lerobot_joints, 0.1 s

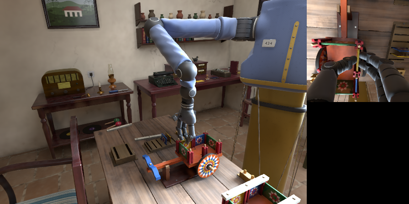R joints 97 41 -122 113 -64 -6 -89, 663 -243 162, -1 -2 -100, -38 -93 2, 2, tips 0 -13 176, 15 12 178, -15 12 178. Torso joints 919. Base. Camera 1353 223 676, -66 -67 -34, -70 71 -4
{"j1.pos": 96.7, "j2.pos": 41.0, "j3.pos": -122.1, "j4.pos": 112.5, "j5.pos": -63.8, "j6.pos": -6.0, "j7.pos": -89.0, "grip.pos": 1, "thumb_x.pos": 0.0, "thumb_y.pos": -12.6, "thumb_z.pos": 176.4, "index_x.pos": 15.2, "index_y.pos": 11.6, "index_z.pos": 177.8, "middle_x.pos": -15.2, "middle_y.pos": 11.6, "middle_z.pos": 178.2, "t1.pos": 919.4, "forward.pos": 0.0, "left.pos": 0.0, "turn_left.pos": 0.0}

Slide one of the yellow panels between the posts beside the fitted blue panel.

{"j1.pos": 96.7, "j2.pos": 41.0, "j3.pos": -122.1, "j4.pos": 112.5, "j5.pos": -63.8, "j6.pos": -6.0, "j7.pos": -89.0, "grip.pos": 4, "thumb_x.pos": 0.0, "thumb_y.pos": -15.2, "thumb_z.pos": 176.4, "index_x.pos": 15.2, "index_y.pos": 14.1, "index_z.pos": 177.8, "middle_x.pos": -15.2, "middle_y.pos": 14.1, "middle_z.pos": 178.1, "t1.pos": 919.4, "forward.pos": 0.0, "left.pos": 0.0, "turn_left.pos": 0.0}
